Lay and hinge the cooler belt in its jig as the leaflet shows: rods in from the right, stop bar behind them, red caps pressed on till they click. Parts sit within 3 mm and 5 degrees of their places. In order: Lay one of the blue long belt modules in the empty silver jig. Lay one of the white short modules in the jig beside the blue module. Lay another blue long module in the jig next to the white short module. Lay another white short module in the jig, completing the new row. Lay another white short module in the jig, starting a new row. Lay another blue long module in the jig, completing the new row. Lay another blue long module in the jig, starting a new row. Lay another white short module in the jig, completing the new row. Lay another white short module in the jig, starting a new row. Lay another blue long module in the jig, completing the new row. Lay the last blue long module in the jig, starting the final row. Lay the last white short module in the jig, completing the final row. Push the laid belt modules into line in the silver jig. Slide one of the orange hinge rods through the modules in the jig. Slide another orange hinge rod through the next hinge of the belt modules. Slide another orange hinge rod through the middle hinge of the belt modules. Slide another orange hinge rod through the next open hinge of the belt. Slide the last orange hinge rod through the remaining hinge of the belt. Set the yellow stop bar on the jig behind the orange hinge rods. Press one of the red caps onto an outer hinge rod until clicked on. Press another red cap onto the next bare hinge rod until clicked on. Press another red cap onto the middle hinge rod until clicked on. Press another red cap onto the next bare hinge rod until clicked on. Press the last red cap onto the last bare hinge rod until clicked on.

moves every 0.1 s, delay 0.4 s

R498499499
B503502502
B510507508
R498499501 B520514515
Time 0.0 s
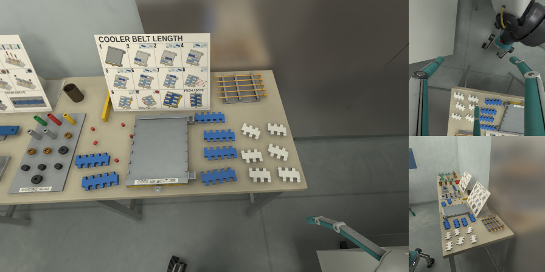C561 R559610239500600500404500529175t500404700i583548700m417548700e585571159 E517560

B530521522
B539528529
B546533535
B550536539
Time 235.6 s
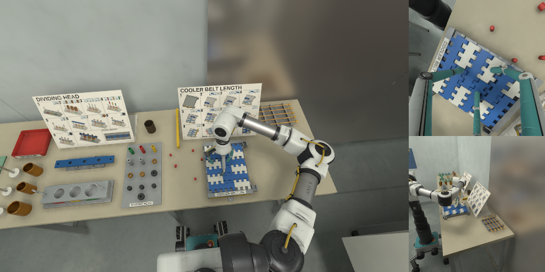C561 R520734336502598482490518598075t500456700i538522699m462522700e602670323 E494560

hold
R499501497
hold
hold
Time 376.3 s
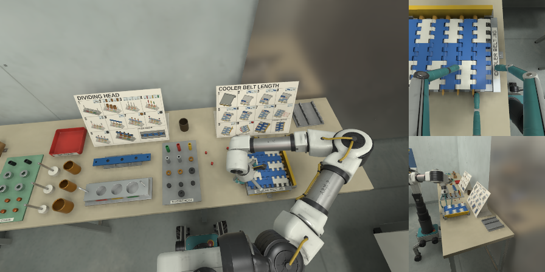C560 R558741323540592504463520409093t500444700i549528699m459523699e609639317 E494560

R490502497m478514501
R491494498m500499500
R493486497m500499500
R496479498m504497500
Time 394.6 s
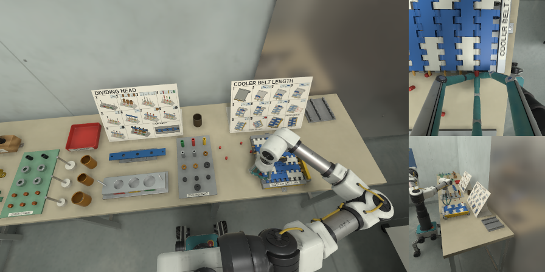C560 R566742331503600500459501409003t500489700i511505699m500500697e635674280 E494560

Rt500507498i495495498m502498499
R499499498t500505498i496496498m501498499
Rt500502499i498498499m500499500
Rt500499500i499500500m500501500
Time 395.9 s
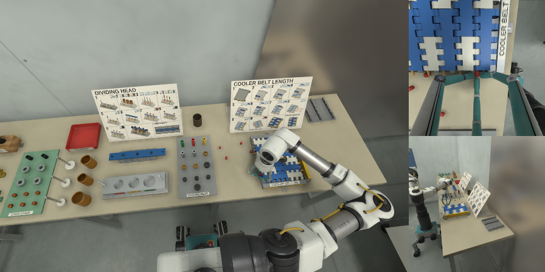C560 R565742331503600500459501409010t500485700i513508699m496502698e635674279 E494560

R496496499
R493492499
R489486499500499500500
R484482502500494500500t500498500i500501500m493504501
R477481507500487500500i498500500m491505501
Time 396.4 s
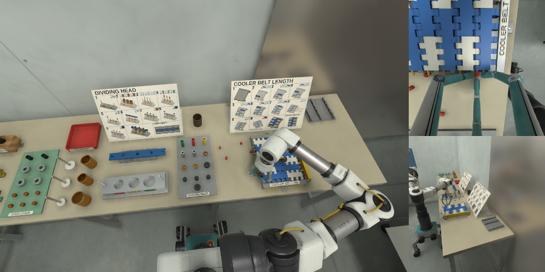C560 R565742331503600500459501409014t500484700i516509699m495503698e635675280 E494560

R471485513500478500500i497499500m492504501
R465491519499469500500m496502501e477515537
R462497523499463501500
R460500525499459501500e473510538
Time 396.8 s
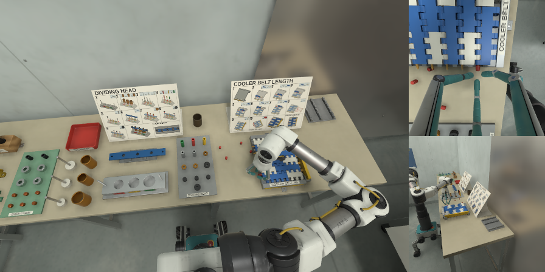C560 R561737332503600500464501407020t500483700i517510699m489506698e632677284 E494560

R459501526499458501500e472503538
R459501526500458501500
R459502526500458501500e472497534
R459502526500459501500e473494532
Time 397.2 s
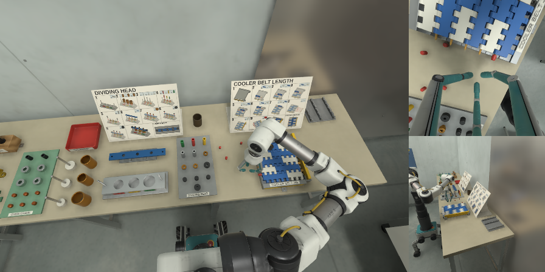C561 R549735339502600500502500400022t500482700i515508699m485508699e623682297 E494560

R463504524500462501500
R468506520501468501500
R477507514501476501500
R486507508501485501500
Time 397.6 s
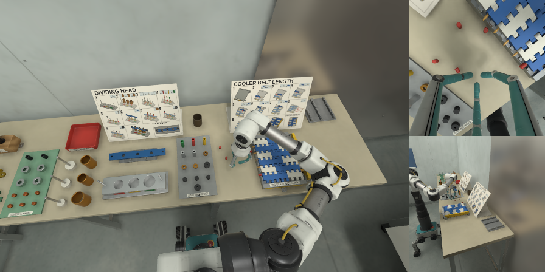C561 R536736348501600499548499412022t500482700i515508699m485508699e613682310 E494560

R493505503
R497503501500497500500
hold
hold
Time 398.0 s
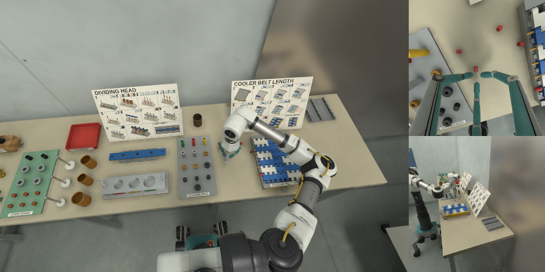C561 R528739353500600500573500432022t500482700i515508699m485508699e606682317 E494560

hold
R500503498
R500508497
R501515497501501500500
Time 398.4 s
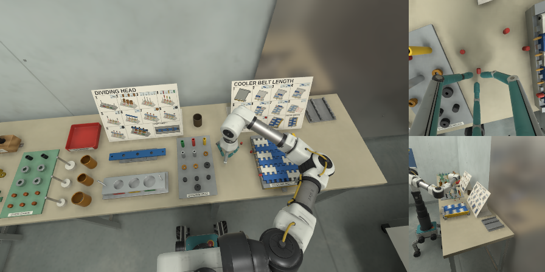C561 R527740354500600499575499434022t500482700i515508699m485508699e606682317 E494560

R501518497
R501516498
R500512498
hold
R499503499
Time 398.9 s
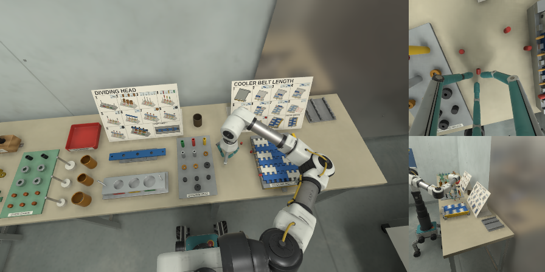C561 R527743354500600500574500433022t500482700i515508699m485508699e606684316 E494560

hold
Rt500503500i498499500m502499500
Rt500505500i496498500m504498500
Rt500505500
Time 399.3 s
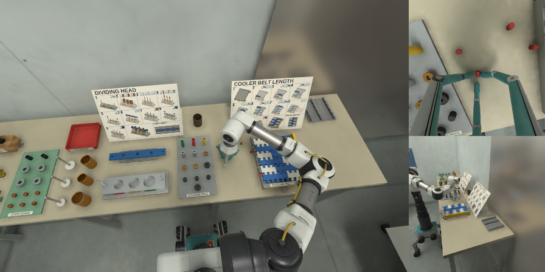C561 R528747353500600500574500433022t500482700i515508699m485508699e607685315 E494560

Rt500505500i496498500m504498500
Rt500505500i496498500m504498500
Rt500500499i500499500m504498500
Rt500499500m504498501
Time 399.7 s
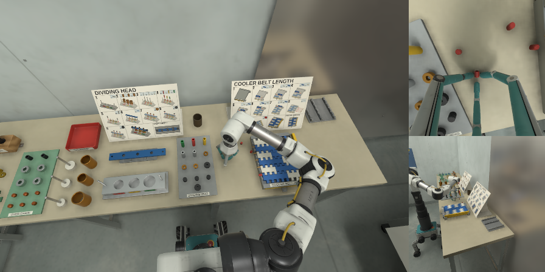C561 R528747354500600500574500433015t500486700i512507699m488507699e607685315 E494560

Ri500500499m504498500
Rm504497500
Rt500503499i497498499m503498499
Rt500506498i492495498m506497497
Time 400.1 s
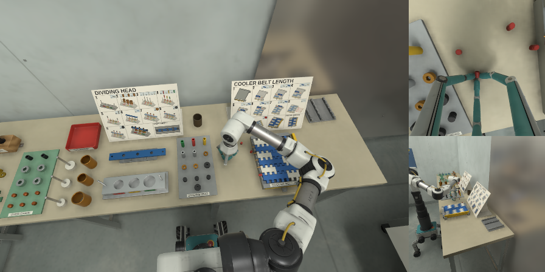C561 R528747354500600500574500433010t500488699i511507700m492505699e607685315 E494560

hold
Rt500506498m504498498
Rt500504499i496496499m501499500
hold
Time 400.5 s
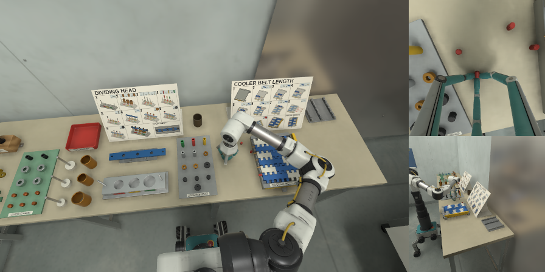C561 R528747354500600500574500433007t500488700i511507699m497502699e607685315 E494560

Ri496496498
Rm502499499
hold
hold
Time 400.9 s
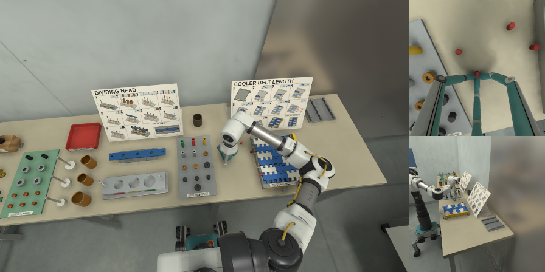C561 R528747354500600500574500433005t500489699i510507699m497501698e607685315 E494560

R499496498
R500492498500501500500
R503486497500504500500
R507483495500510500500
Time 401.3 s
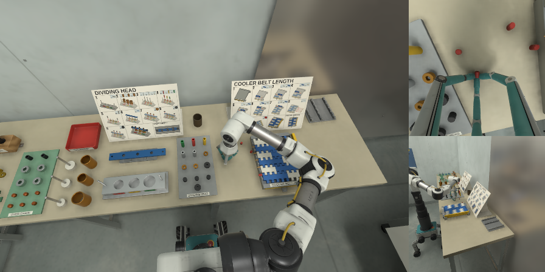C561 R528747354500600500574500433005t500489699i510507699m497501698e607685315 E494560

R515483492500519499500
R522486489500528499500
R528490486500536499500
R532493483500540499500i496495498
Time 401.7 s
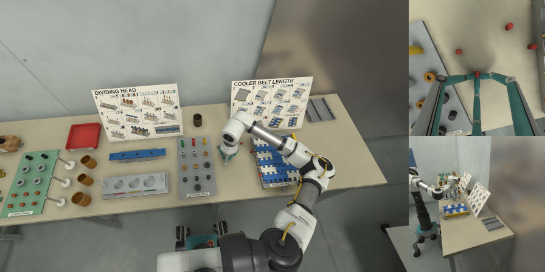C561 R528745353500600500573500431005t500489699i510507699m498501698e608684315 E494560

R533494483500542499500
R534494483501543498500
R534494483501543498500
R534495483501542498500i496494498m502498499
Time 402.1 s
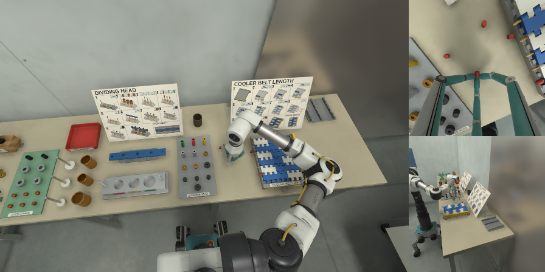C561 R536741350501600500547500412005t500489699i510507699m498501698e614682309 E494560

R532497484501539499500t500505499i495494498m503498499
R529501487500533499500t500504499m502498499
R525505491500524499500i496495498m501499499
R519507494500515499500
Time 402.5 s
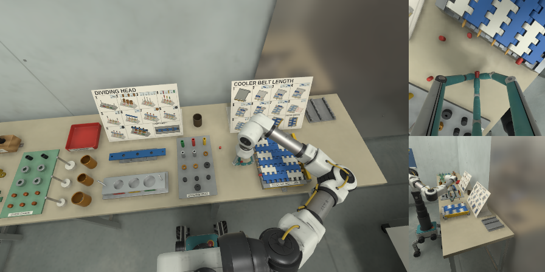C561 R548739344503600501500501400005t500489699i510507699m498501698e623679300 E494560

R513507497500508499500
R508505498
R504502499500501500500
hold
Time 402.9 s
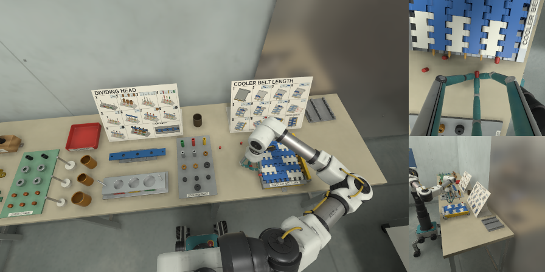C560 R557740341503600500464501407005t500488700i510506699m498501698e629677292 E494560

hold
R499499499
hold
hold
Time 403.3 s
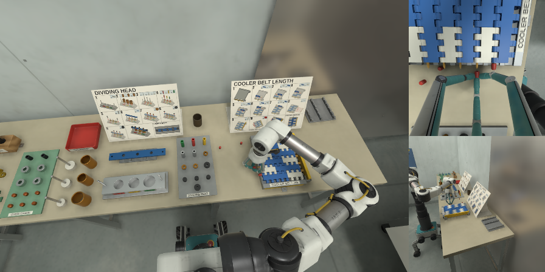C561 R560742340504600500460501408005t500488700i510506699m497501698e630676290 E494560

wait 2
R500498499501500500500
R501498499
R503498500m501500500
R505498500
R506499500
R506499499
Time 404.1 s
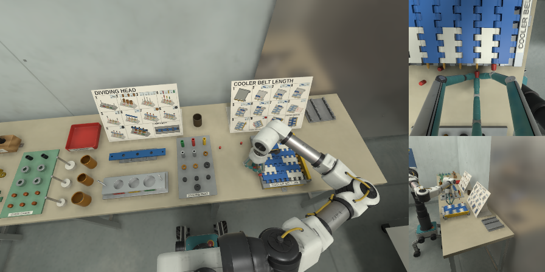C561 R560742340504600500460502408005t500488700i510506699m497501698e630676289 E494560

R506499499
R506498499500499500500
R506499500500495500500
R505499499500490500500
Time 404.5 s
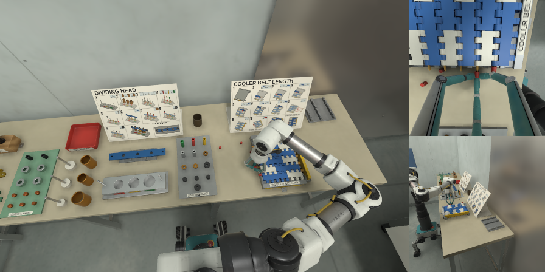C561 R562742341503600501460502408005t500488700i510506699m497501698e631675288 E494560

R504499499500486500500
R504499499500484500500
R504499499500483500500
R505499499500482500500t500505498i499492499m503498499
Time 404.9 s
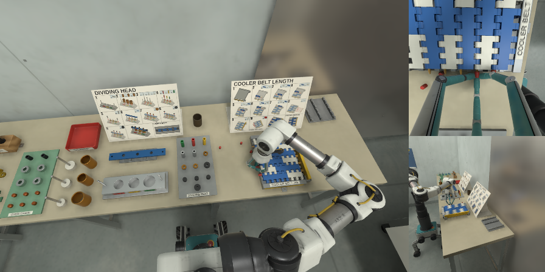C560 R565742341503600501463502407005t500488700i510506699m497501698e632674286 E494560

R505499499500484500500t500506497
R505499500500488500500m505498498
R504499499500493500500t499505499i504492500
Rm506499498
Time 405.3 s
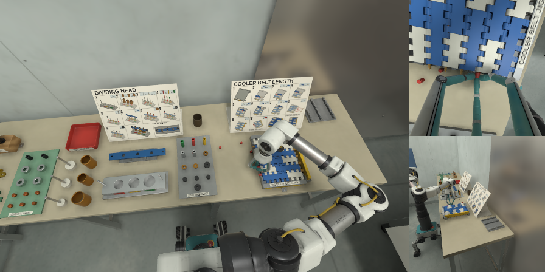C560 R566742341503600501480501402004t500489699i505509698m496502699e633673285 E494560

R502500499
hold
hold
R500500499500507499500
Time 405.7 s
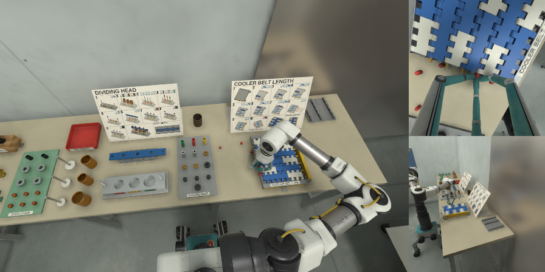C560 R567742341502600501493501400004t500488699i503507698m495501699e634672284 E494560

R499500499500514499500
R497500499500519499500
R497499499500521500500
R496499499500520500500
R496499499500519500500t500505499i501495500m503499499
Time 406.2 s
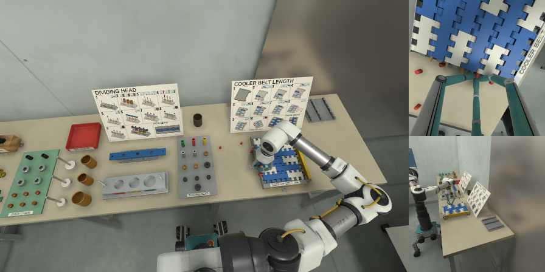C560 R567742341502600501490501400004t500488700i504507698m495501699e634673284 E494560

R497499499500513500500t500502500i499499500m501500500
Rt500499500i498501500m498500501
Ri499501499m497501500
Rt500498500i500501499m497501500
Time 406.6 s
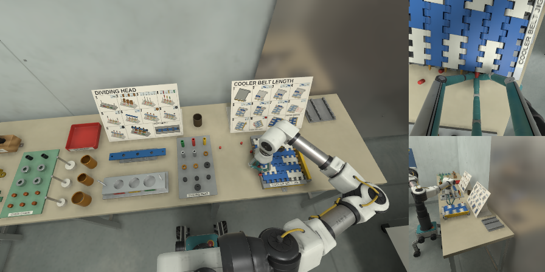C560 R566742341503600501468501405004t500488700i508506699m498501698e633674285 E494560

Rt500497500i502501499m497502500
Rt500494500i503502500m496502500
R499499499t500494500i503501500
Rt500494500i501500500m498501500
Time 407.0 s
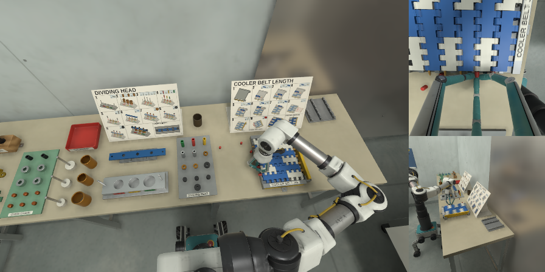C560 R565742341503600500460501408006t500487700i508508699m496501699e633674286 E494560

Rt500494501i499499500
R499499499
R498497499t500495501
R496495499t500495501e500496501
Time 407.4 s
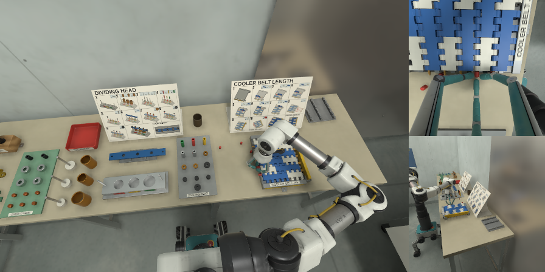C560 R565742341503600500460501408014t500484699i511509698m492503699e633674286 E494560

R492489500
R486484502500500501500t500496501i503501500m496503500
R478481508500500504500t500502500i504500501m494505501
R471482517499501507500t500504500i504500501
R463487528499501512500i503500501
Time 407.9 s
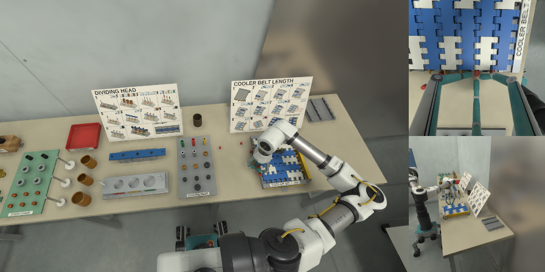C560 R564741341503600500460501408016t500478700i510509698m492503699e632674287 E494560

R457492537499500515500t500503499m498501500
R453497542499500517500
R451499544498500518500t500501500
R451500544498501519500
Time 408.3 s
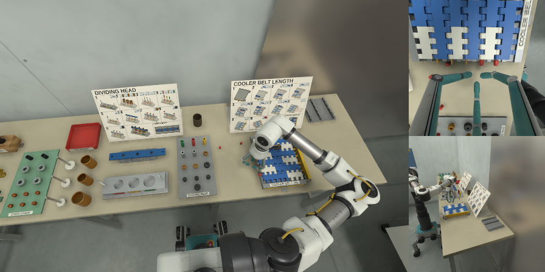C560 R555735346496600499460498409021t500481700i514509699m486508700e628676293 E494560

R452501543499501519500
R458504537499501516500
R466506530500500513500
R477507520500500509500
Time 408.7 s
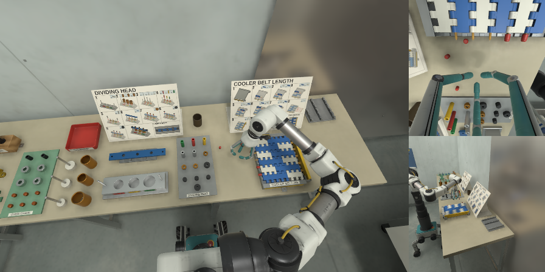C561 R538735360476597497461487409022t500483700i515509699m485509700e619682303 E494560

R487506511
R494504504
R497502500
hold
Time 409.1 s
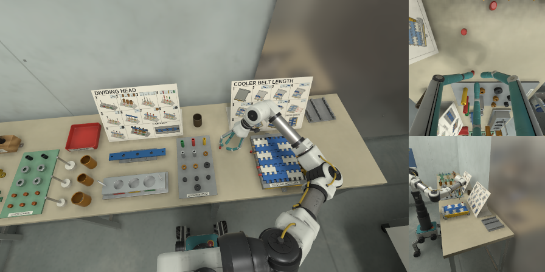C561 R525736371460592495464480409022t500483700i515509699m485509700e612688309 E494560

hold
hold
R499501499500500504500
R498503499499500508500
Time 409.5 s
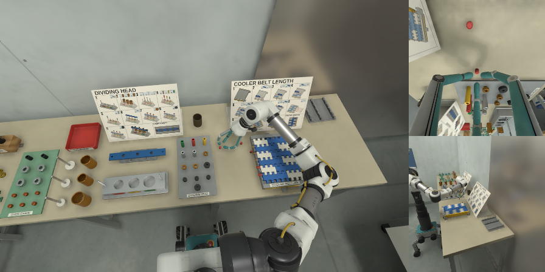C561 R524738372459591496464479409022t500483700i515509699m485509700e611689309 E494560

R497506499499500513500
R497508499498500516500
R496510499498500519500
R496510499498500520500
R497512499499501517500
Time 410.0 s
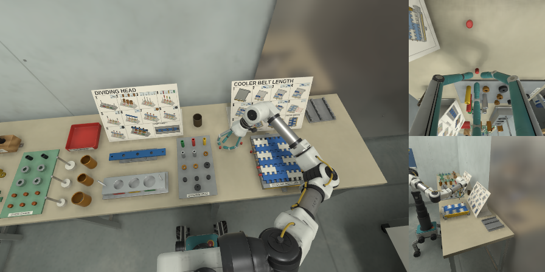C561 R524738372454589495465477409022t500483700i515509699m485509700e612691307 E494560

R497513499499501514500
R498513499
R498511499500500504500
hold
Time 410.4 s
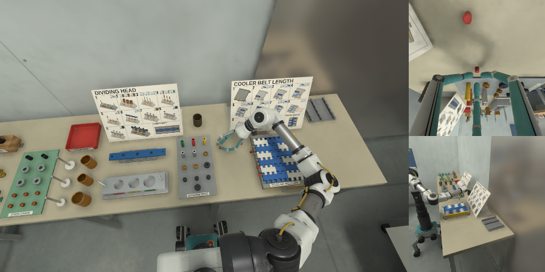C561 R521741372437577493471468410022t500483700i515509699m485509700e614697301 E494560

hold
hold
Rt500503500i498498500m502499500
Rt500506500i496497500m504498500
